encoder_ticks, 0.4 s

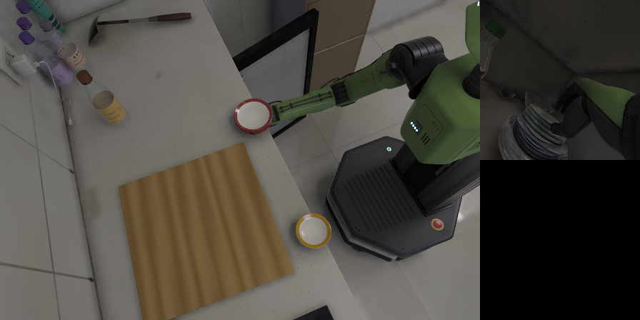R joints 7 27 87 -15 27, 633 -359 153, 68 -10 -72, 71 -11 69, 26, tips 15 25 124, 24 66 125, 6 67 125, -10 41 65. Torso joints 380. Base. Camera 631 269 1254, -4 -43 -90, -93 34 -11
2133,2351,3033,1874,2354,26,15,25,124,24,66,125,6,67,125,-10,41,65,380,0,0,2048

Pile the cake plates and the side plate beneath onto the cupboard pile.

2126,2368,3131,1707,2376,24,15,27,125,24,66,125,7,66,125,-10,41,65,380,0,0,2048
